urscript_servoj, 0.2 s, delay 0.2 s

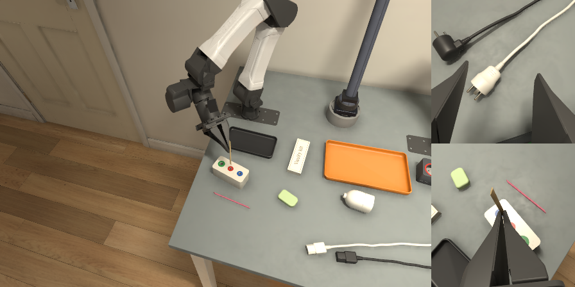R joints -40 -19 141 50 39 100, 317 -306 128, 56 55 -62, 69 -72 -1, 3. L joints -43 -32 147 43 51 109, 308 340 117, 64 -26 -72, -53 -84 -16, 75. Camera 748 -175 744, -57 -22 -80, -30 95 -5
servoj([-0.6944, -0.3239, 2.4695, 0.8659, 0.6784, 1.7500]) # right
rq_move(246) # right
servoj([-0.7456, -0.5544, 2.5645, 0.7480, 0.8945, 1.9062]) # left
rq_move(0) # left

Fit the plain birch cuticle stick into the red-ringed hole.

servoj([-0.6956, -0.3155, 2.4934, 0.8268, 0.6848, 1.7475]) # right
rq_move(255) # right
